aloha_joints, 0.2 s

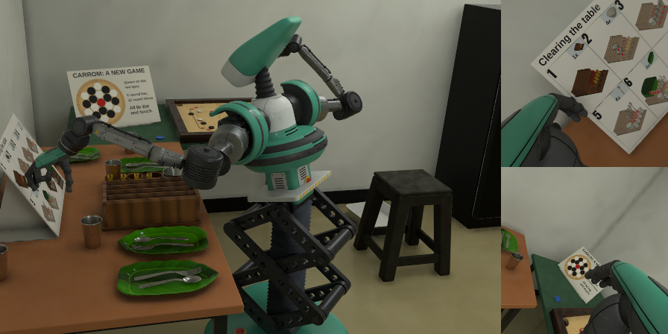R joints 136 116 -63 139 104 -72 20, 366 -335 355, 46 8 -88, 87 15 47, 96, tips 15 -12 123, 21 106 124, 4 106 125, -13 107 122, -28 104 102. L joints 108 112 -79 99 81 -66 17, 417 641 172, 5 0 -100, -87 -49 -4, 78, tips 15 0 124, 24 -93 125, 6 -93 126, -10 -40 66, -22 -40 59. Torso joints 137. Base. Camera -770 1625 816, 46 -81 -36, -86 -50 4
[1.890, 1.950, -1.371, 1.721, 1.421, -1.146, 0.304, 0.81, 0.015, 0.000, 0.124, 0.024, -0.093, 0.125, 0.006, -0.093, 0.126, -0.010, -0.040, 0.066, -0.022, -0.040, 0.059, 2.367, 2.024, -1.098, 2.434, 1.815, -1.260, 0.346, 1.00, 0.015, -0.012, 0.123, 0.021, 0.106, 0.124, 0.004, 0.106, 0.125, -0.013, 0.107, 0.122, -0.028, 0.104, 0.102, 0.137, 0.000, 0.000, 0.000]

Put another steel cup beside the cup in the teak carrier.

[1.858, 1.900, -1.363, 1.555, 1.317, -1.154, 0.420, 0.81, 0.015, 0.000, 0.124, 0.023, -0.094, 0.125, 0.006, -0.093, 0.126, -0.010, -0.040, 0.065, -0.022, -0.040, 0.059, 2.366, 2.025, -1.100, 2.434, 1.814, -1.258, 0.346, 1.00, 0.015, -0.012, 0.123, 0.021, 0.106, 0.124, 0.004, 0.106, 0.125, -0.013, 0.107, 0.122, -0.028, 0.104, 0.102, 0.138, 0.000, 0.000, 0.000]
